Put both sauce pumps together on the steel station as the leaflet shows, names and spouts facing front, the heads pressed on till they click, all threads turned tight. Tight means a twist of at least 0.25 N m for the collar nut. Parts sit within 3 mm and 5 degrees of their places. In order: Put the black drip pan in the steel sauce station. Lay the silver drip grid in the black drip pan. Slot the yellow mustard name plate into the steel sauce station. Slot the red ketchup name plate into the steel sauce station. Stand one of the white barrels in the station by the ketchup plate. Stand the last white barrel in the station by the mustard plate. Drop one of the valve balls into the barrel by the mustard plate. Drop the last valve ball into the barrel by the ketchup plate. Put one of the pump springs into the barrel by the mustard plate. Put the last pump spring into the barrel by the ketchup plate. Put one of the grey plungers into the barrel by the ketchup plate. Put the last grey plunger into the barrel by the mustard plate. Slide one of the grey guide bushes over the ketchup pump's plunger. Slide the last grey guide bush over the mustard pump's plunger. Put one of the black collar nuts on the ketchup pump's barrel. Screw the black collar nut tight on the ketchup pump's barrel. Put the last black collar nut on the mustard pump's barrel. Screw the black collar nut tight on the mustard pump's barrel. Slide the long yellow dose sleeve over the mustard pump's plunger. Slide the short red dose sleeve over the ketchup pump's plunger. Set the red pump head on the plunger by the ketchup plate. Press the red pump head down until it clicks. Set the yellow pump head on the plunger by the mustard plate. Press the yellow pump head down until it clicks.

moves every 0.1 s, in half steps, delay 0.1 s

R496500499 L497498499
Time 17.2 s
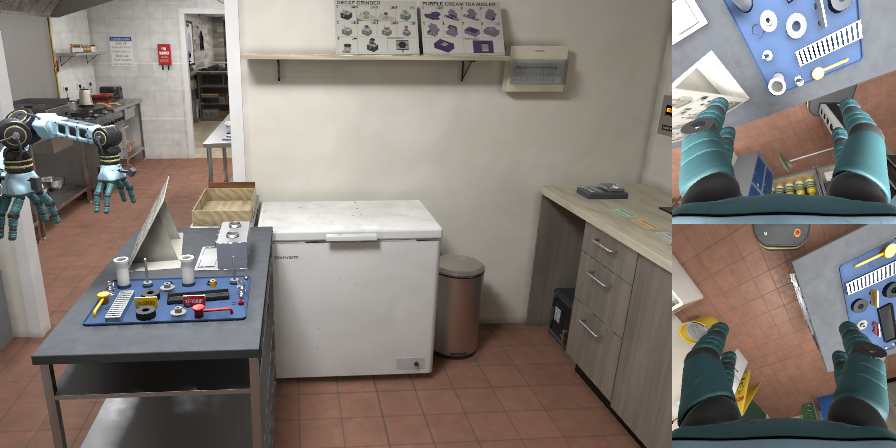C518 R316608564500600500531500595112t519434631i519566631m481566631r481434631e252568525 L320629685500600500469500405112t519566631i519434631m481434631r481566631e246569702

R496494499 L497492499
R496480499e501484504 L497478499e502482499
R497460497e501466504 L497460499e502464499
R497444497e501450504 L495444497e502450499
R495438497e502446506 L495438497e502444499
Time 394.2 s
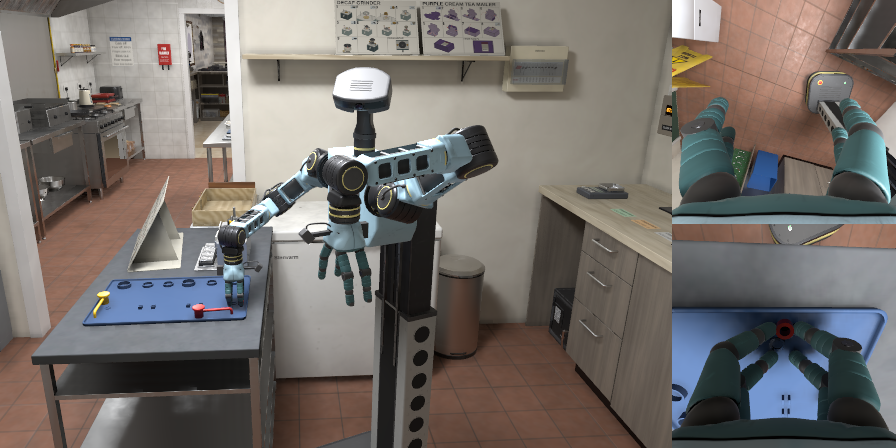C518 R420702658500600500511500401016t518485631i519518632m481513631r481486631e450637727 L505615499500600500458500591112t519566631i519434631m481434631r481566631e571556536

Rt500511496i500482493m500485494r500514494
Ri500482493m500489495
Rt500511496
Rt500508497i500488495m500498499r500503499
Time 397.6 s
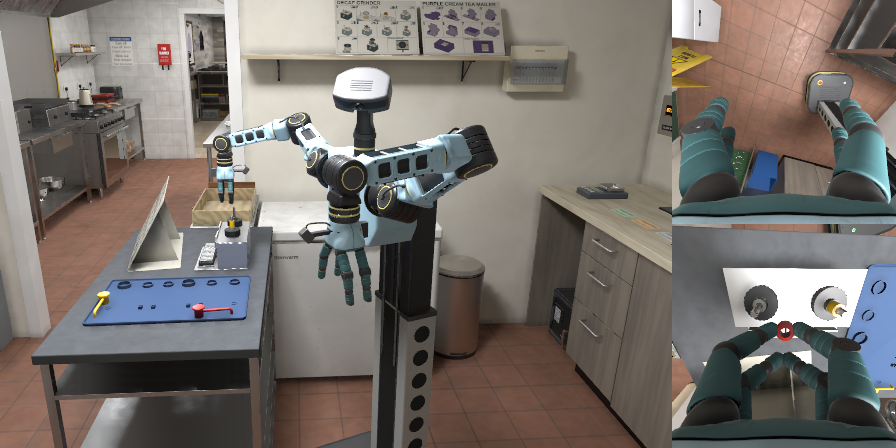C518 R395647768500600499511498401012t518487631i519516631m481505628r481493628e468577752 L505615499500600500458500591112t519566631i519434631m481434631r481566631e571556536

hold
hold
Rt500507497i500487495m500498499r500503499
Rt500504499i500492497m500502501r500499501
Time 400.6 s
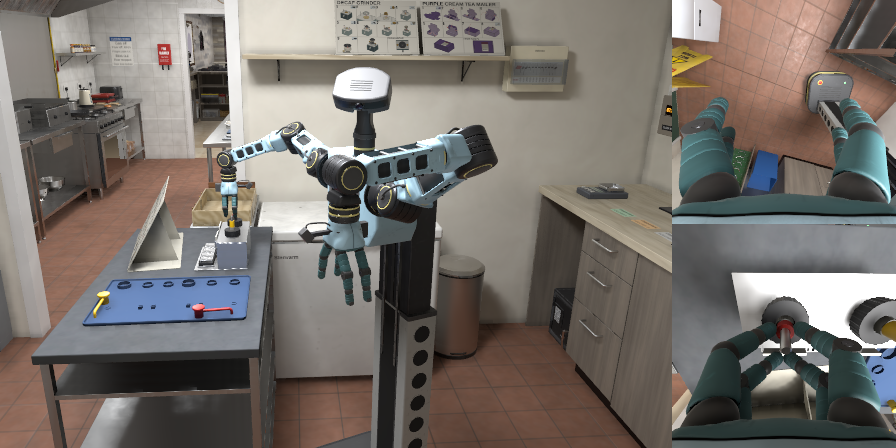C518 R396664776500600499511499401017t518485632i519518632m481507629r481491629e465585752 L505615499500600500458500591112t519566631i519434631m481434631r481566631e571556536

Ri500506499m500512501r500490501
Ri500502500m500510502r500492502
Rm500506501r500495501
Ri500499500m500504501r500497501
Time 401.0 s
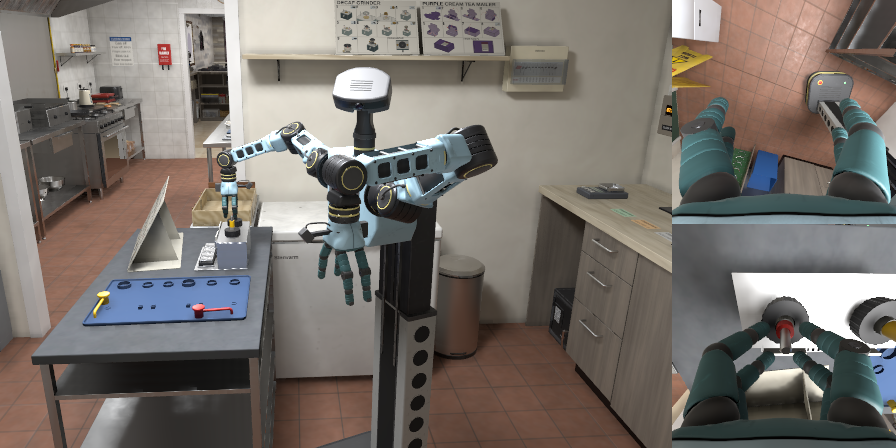C518 R396664776500600499511499401029t519478632i519523631m481519630r481481630e465585752 L504615499500600500458500591112t519566631i519434631m481434631r481566631e571556536

Rt500500499
hold
Rr500499500
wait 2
R502464499t500489501i500511500m500511500r500488500
R503430495
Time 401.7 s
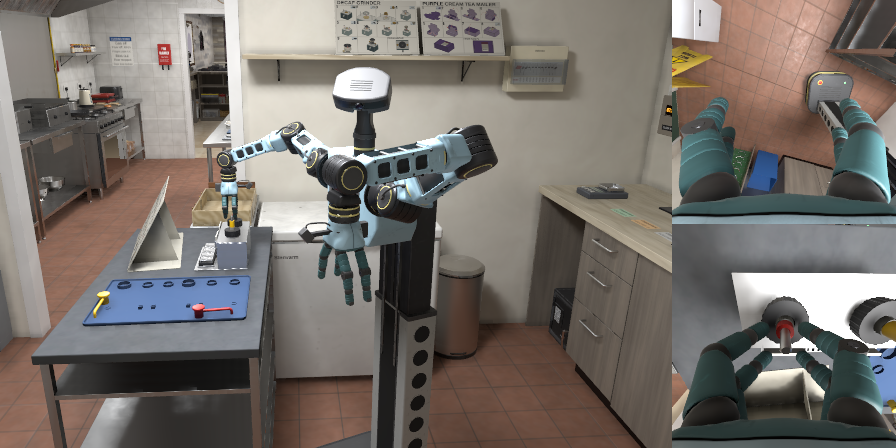C518 R396664776500600499511499401029t519477631i519523631m481522631r481478631e465585752 L504615499500600500458500591112t519566631i519434631m481434631r481566631e571556536

R502406472t500491500
R501408439m500505500e522448495
R499438404499498498500
R498472377
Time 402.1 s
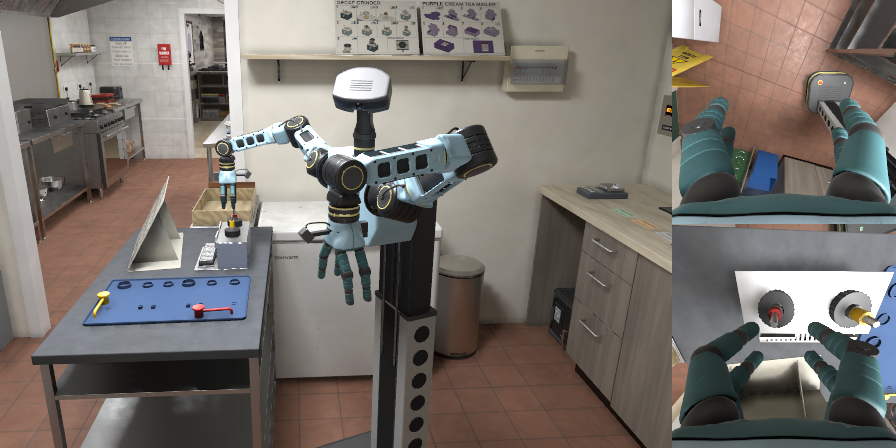C518 R396651770500600500511500401050t519467631i519533631m481532631r481467631e468579752 L505615499500600500458500591112t519566631i519434631m481434631r481566631e571556536

R497500360
R496512356498498501500
R497518354
R498522356498496501500
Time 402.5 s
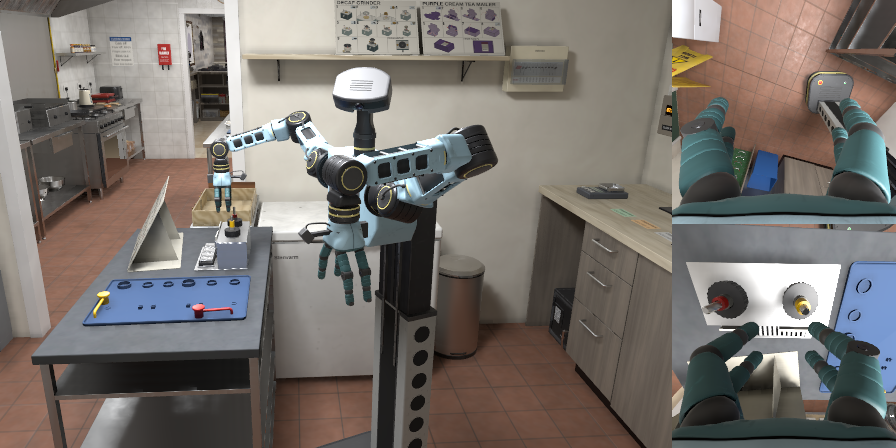C518 R395650749501600500512500401050t519467631i519533631m481533631r481467631e469575751 L504615499500600500458500591112t519566631i519434631m481434631r481566631e571556536

R498530356
R499536358
R497542360498498501500
R497544360
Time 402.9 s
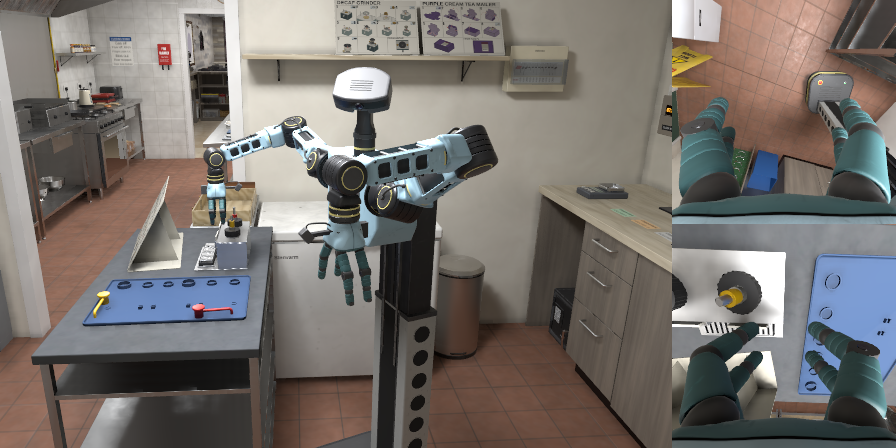C518 R394655725501600501514500401050t519467631i519533631m481533631r481467631e464579751 L505615499500600500458500591112t519566631i519434631m481434631r481566631e571556536

R498546362498496501500
R498546364
R497546365
R496544363
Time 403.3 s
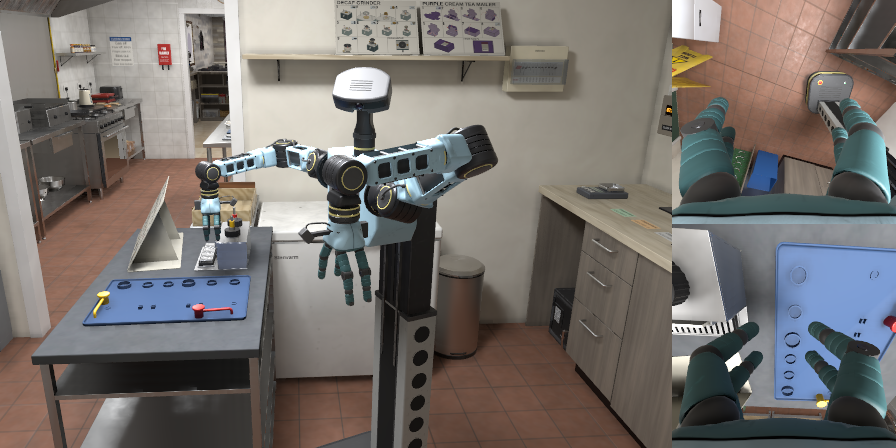C518 R394663703501600500516500401050t519467631i519533631m481533631r481467631e456599749 L505615499500600500458500591112t519566631i519434631m481434631r481566631e571556536

R497544360499498503500
R497542358
R497544358
R497544360499498503500
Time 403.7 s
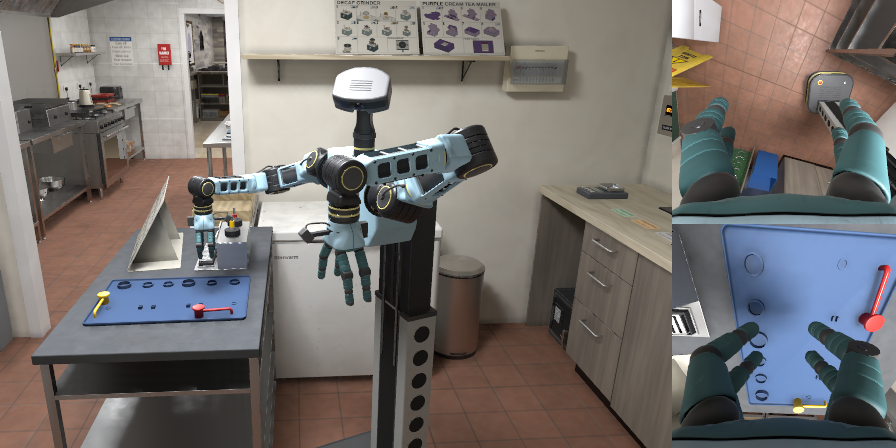C518 R392670681501600500516500401050t519467631i519533631m481533631r481467631e447621736 L504615499500600500458500591112t519566631i519434631m481434631r481566631e571556536

R498544362501496502500
R498544362
R498544364
R499544366498498501500
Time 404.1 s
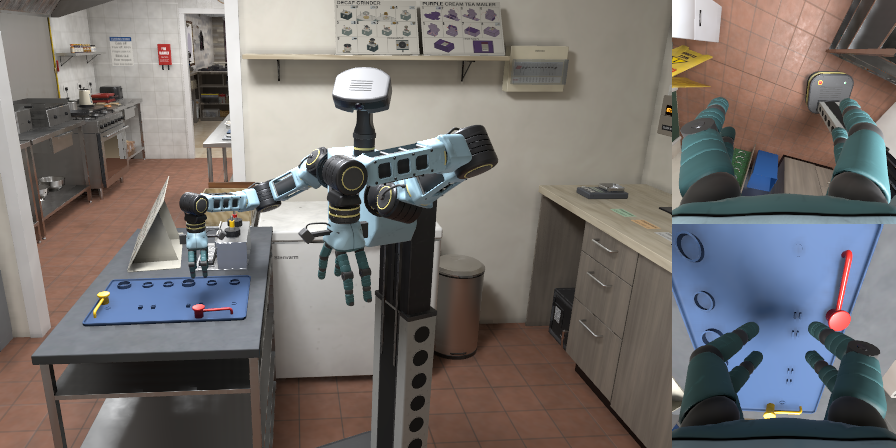C518 R391677658501600501518500402050t519467631i519533631m481533631r481467631e440632719 L505615499500600500458500591112t519566631i519434631m481434631r481566631e571556536

R500540380
R499534399499498503500
R499522437499498503500
R500510468
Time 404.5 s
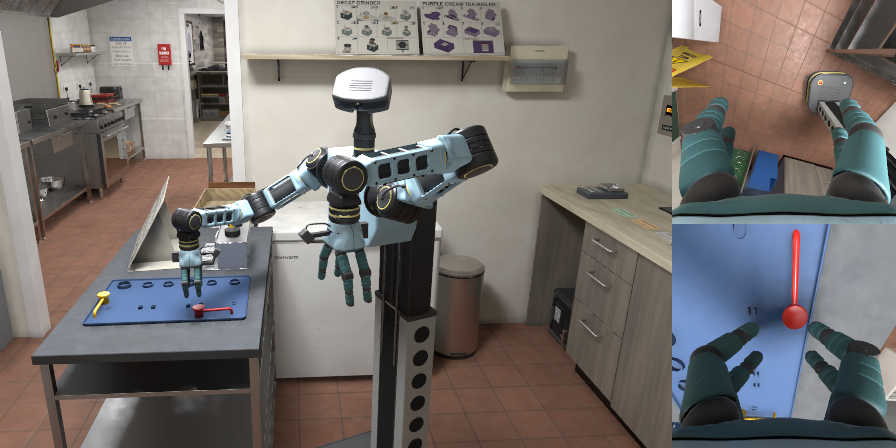C518 R391684638501600501519501402050t519467631i519533631m481533631r481467631e436636701 L505615498500600500458500591112t519566631i519434631m481434631r481566631e572556536

R500504494
hold
hold
hold
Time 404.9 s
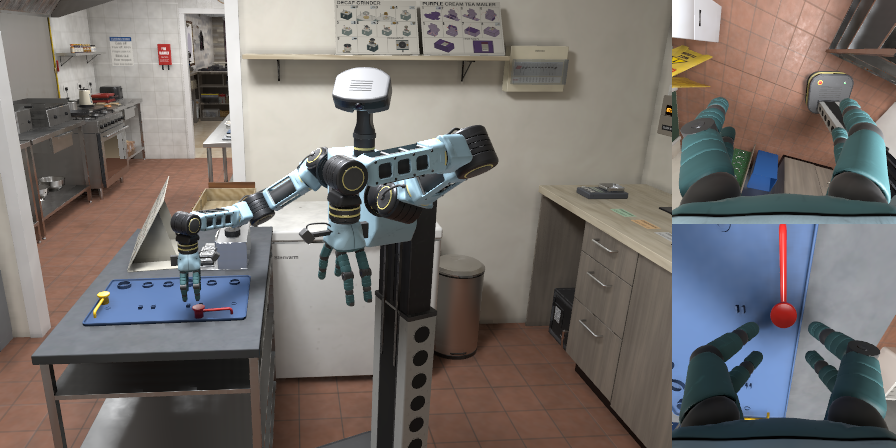C518 R391684636500600500519500402050t519467631i519533631m481533631r481467631e436636697 L505615499500600500458500591112t519566631i519434631m481434631r481566631e572556536

hold
hold
hold
R502500506
hold
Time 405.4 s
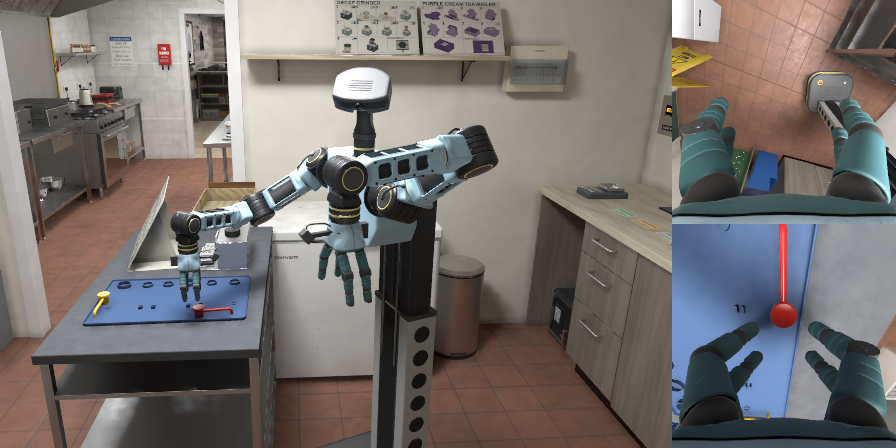C518 R391685636500600500519500402050t519467631i519533631m481533631r481467631e436636698 L505615499500600500458500591112t519566631i519434631m481434631r481566631e572556536

hold
hold
hold
R501520504
R501542504
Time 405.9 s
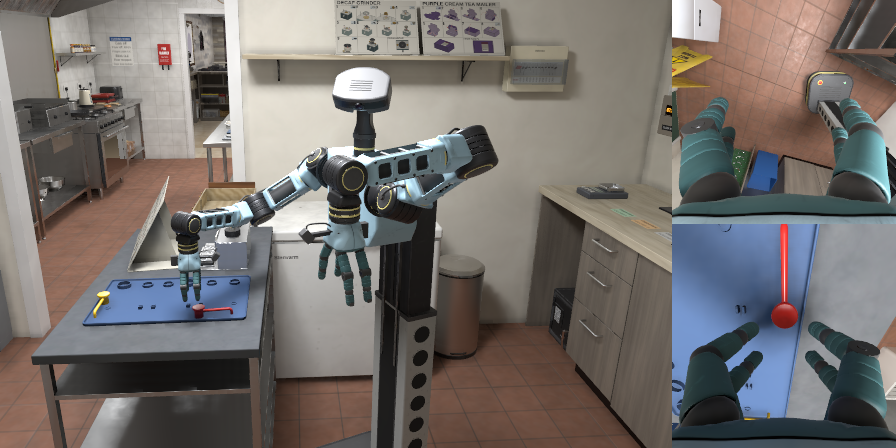C518 R391685636500600500519500402050t519467631i519533631m481533631r481467631e436636698 L505615499500600500458500591112t519566631i519434631m481434631r481566631e572556536

R501558504
R501558502
R501548502
R501536504
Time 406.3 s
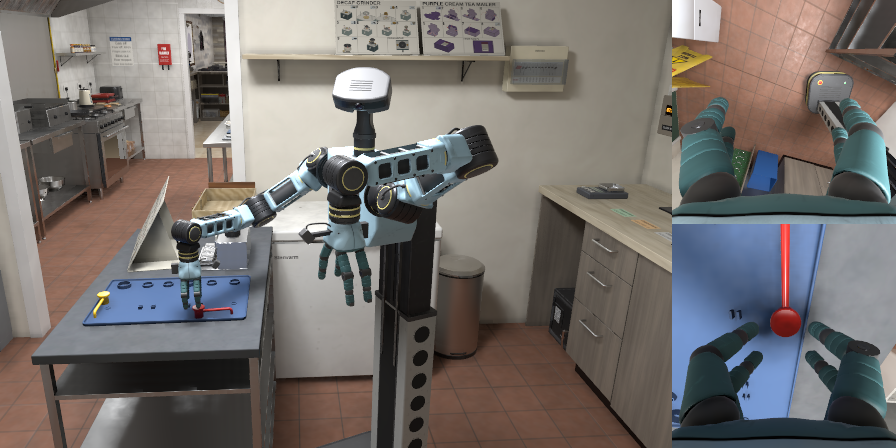C518 R391692636501600500519500402050t519467631i519533631m481533631r481467631e437638697 L505615499500600500458500591112t519566631i519434631m481434631r481566631e572556536

hold
hold
R501502502
hold
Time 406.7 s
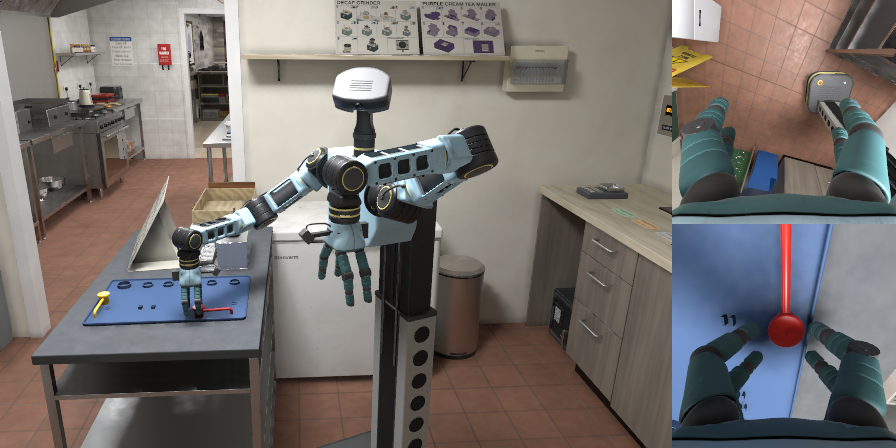C518 R391697636500600500519500402050t519467631i519533631m481533631r481467631e438639697 L505615499500600500458500591112t519566631i519434631m481434631r481566631e572556536

hold
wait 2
Rt500512500i500488500m500488500r500512500
hold
Rt500512500i500488500m500488500r500512500
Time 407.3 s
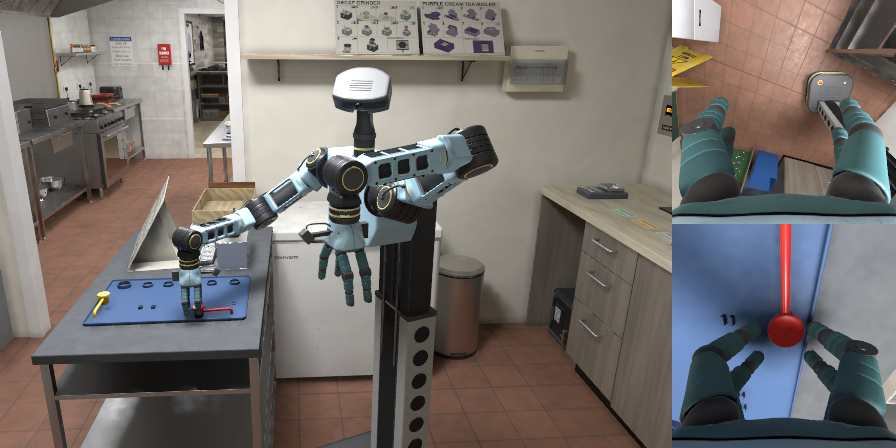C518 R391697636500600500519500402040t519472631i519529631m481529631r481471631e438639697 L505615499500600500458500591112t519566631i519434631m481434631r481566631e572556536

Rt500507498i500488497m500489497r500511497
Rt500517493i500471488m500475489r500525489
Rt500527486i500457475m500463477r500537478
Rt500528486i500456473m500468479
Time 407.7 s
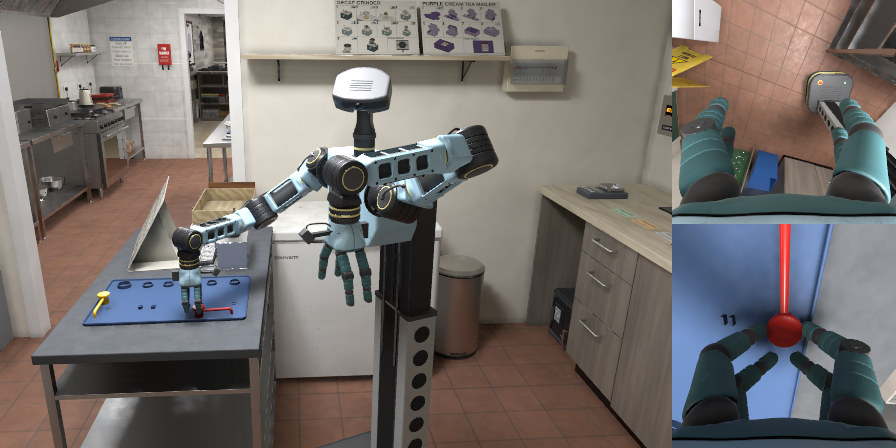C518 R391697636500600500519500402031t519477630i519524631m481509626r481491626e438639697 L505615499500600500458500591112t519566631i519434631m481434631r481566631e572556536

Rt500530486i500455473m500477485r500523485
Rt499529487m500478486r500522486
hold
Rt500528488
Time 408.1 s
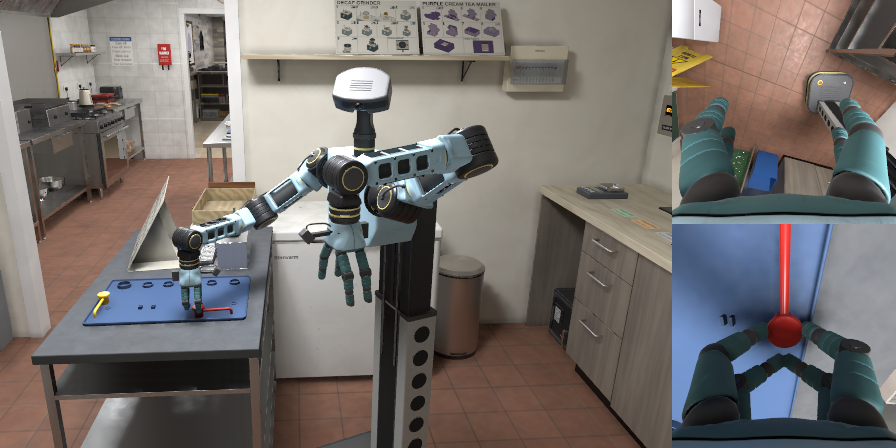C518 R391697636500600500519500402029t519478629i519524631m481505625r481495625e438639697 L505615499500600500458500591112t519566631i519434631m481434631r481566631e572556536

Ri500456475m500479487r500521487
R502494506t500526490i500458477m500480488r500520488
R504472518500510500500i500459477m500481488r500519488
R506446538500524500500t500525490i500460479m500482489r500518489
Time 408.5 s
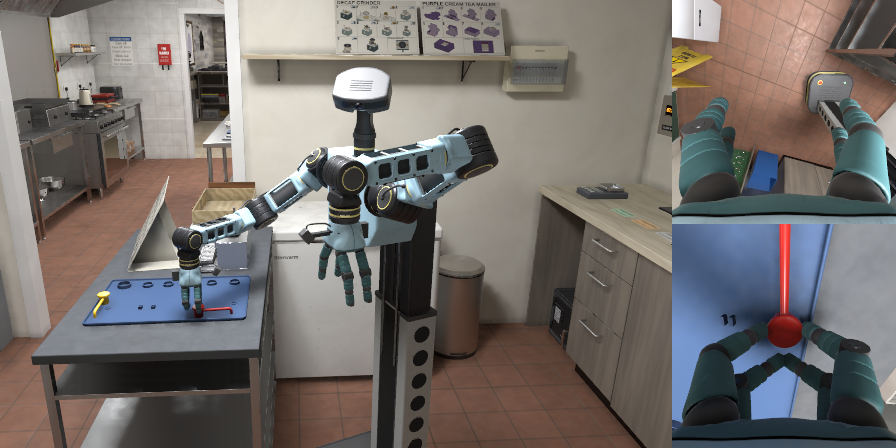C518 R391697636500600500519500402030t519478630i519524631m481505625r481495625e438639697 L505615499500600500458500591112t519566631i519434631m481434631r481566631e572556536

R509432573500546500500t500524491i500462481m500484491r500516491
R512432603499566498500t500522492i500464482m500486492r500514492
R513438626499580498500i500465484m500487493r500513493
R514442634499586498500t500521492i500466484m500488493r500512493
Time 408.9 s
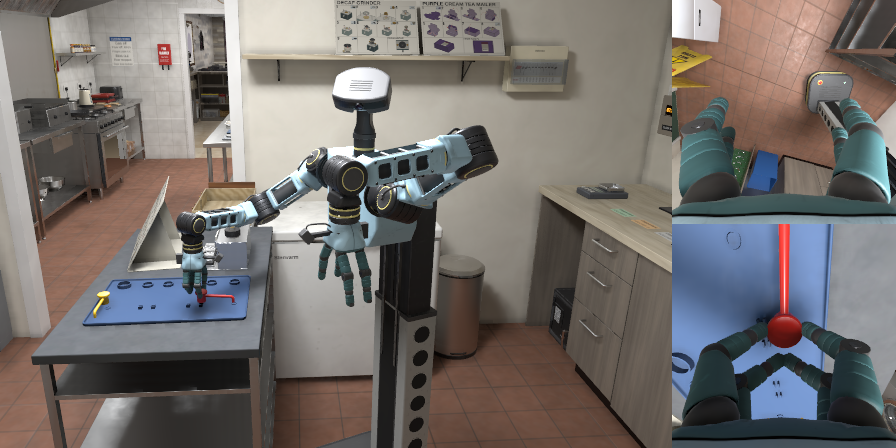C518 R392687648500600500493500400030t518478630i519524631m481505626r481494626e439638706 L505615499500600500458500591112t519566631i519434631m481434631r481566631e572556536

R514444636501588497500t500520493i500467485m500489494r500511494
R514444634501588497500
R515444634501588497500t500519494i500468486
R514442634499588498500m500490495r500510495
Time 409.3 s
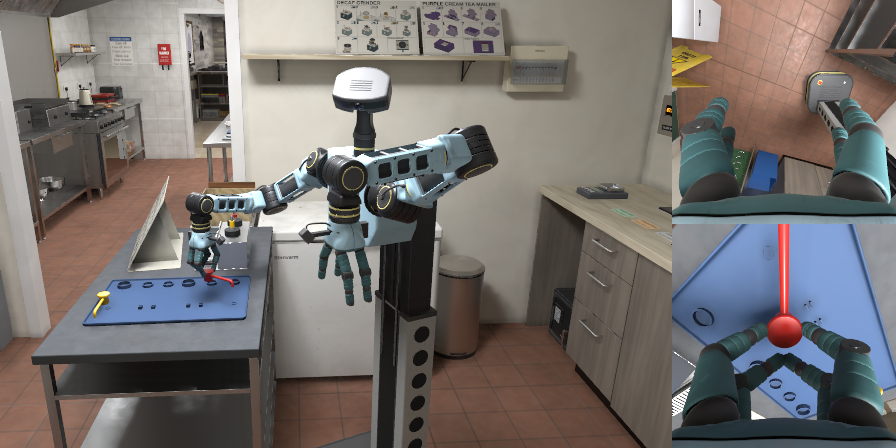C518 R394677669500600499447499415030t518478630i519524631m481505626r481494626e445635723 L505615499500600500458500591112t519566631i519434631m481434631r481566631e571556536

R514442636499588498500
R515442638499588498500
R516442636501588497500t500519494i499469487m500491495r500509495
R516442636501588497500t500518494i499470488
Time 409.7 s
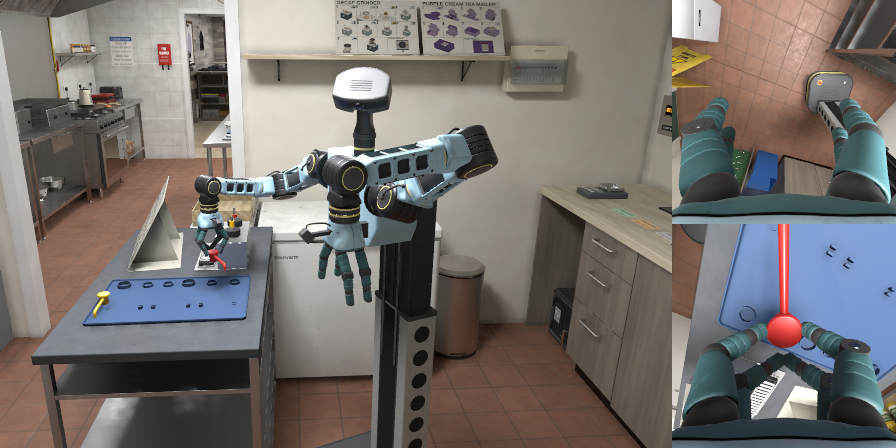C518 R396668691500600498413499451030t518477631i519524631m481505626r481494626e453627739 L505615499500600500458500591112t519566631i519434631m481434631r481566631e571556536

R515440632501588497500i499471488m500492496r500508496e560466550
R515442632499588498500t500517494i499471488m500493496e560490535
R515442634501588497500i499472488r500507496e555494528
R516444636501590497500e550486526
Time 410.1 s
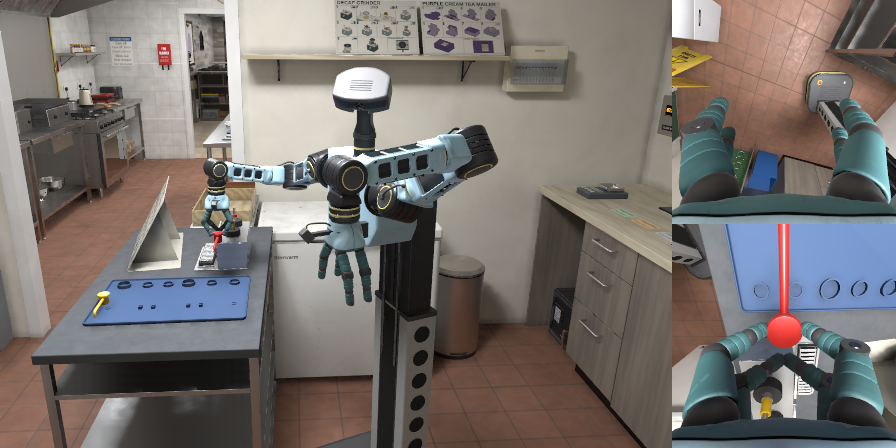C518 R398659712499600497400499497030t518477631i519524631m481506626r481494626e463620748 L505615499500600500458500591112t519566631i519434631m481434631r481566631e571556536

R517442637501590497500e546478525
R517444637502590499500e541470525
R517446637502590499500t500518494i499471488m500492496r500508496e534472521
R517450637502590499500e528476516
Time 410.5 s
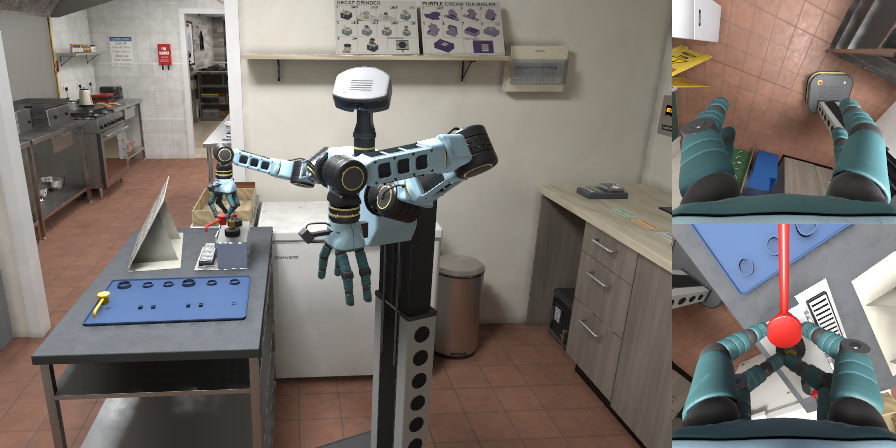C518 R400650734498600497411500545030t518477631i519524631m481506626r481494626e472619752 L505615499500600500458500591112t519566631i519434631m481434631r481566631e571556536

R517460639502592499500e521480512
R516470642502594499500e515486508
R517478644502594499500e506490504
R518484641502592499500e501492502
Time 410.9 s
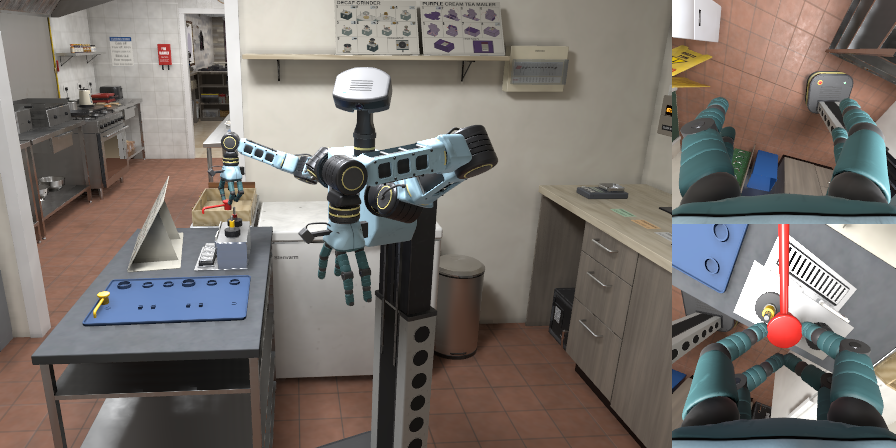C518 R403644756497600497445501583030t518477631i519524631m481506626r481494626e476615754 L505615499500600500458500591112t519566631i519434631m481434631r481566631e571556536

R517502618502578499500e501494502
R514518590502560499500
R509522556504538501500
hold
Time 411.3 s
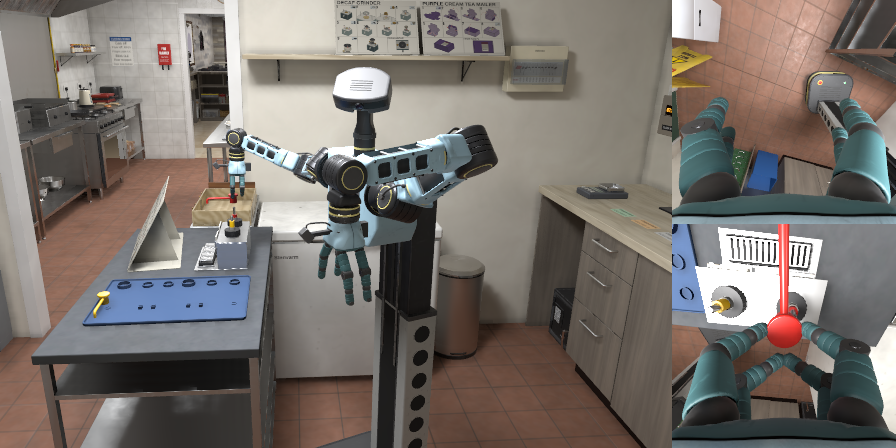C518 R405644774497600498483501599030t518477631i519524631m481506626r481494626e476614755 L505615499500600500458500591112t519566631i519434631m481434631r481566631e571556536

Rt500517494i499471488
Ri499471488
Ri499471488
Ri499471488
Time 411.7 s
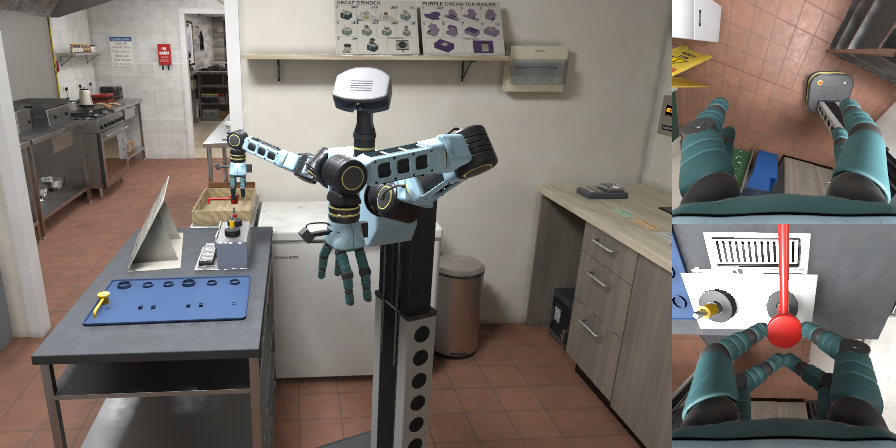C518 R405645777496600500489500599030t518477631i519524631m481506626r481494626e476614755 L505615499500600500458500591112t519566631i519434631m481434631r481566631e571556536

Rt500518494i499471488
Ri498471488
Ri498470488
Ri498471488
Ri498471488
Rt500517494i498471488
Ri498471488
Ri498471488
R503498497i498471488
Rt500518494i498471488
Ri498470487
Ri498470487
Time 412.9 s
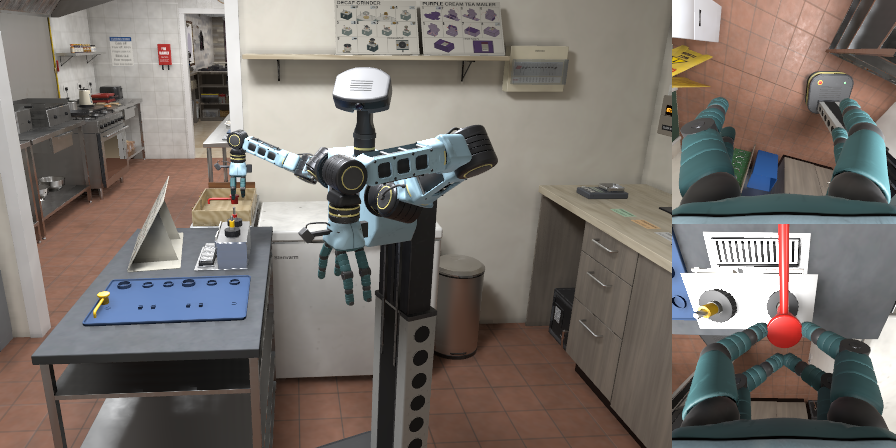C518 R405645776496600500489499599030t518477631i519524631m481506626r481494626e476615755 L505615499500600500458500591112t519566631i519434631m481434631r481566631e571556536

R502498499i498471488
Ri498471488
Ri498471488
R502502499t500517494i498471488
R499508498497502499500i498471488
R497514497i498471488
R497516497i498471487
R497514499i498470487
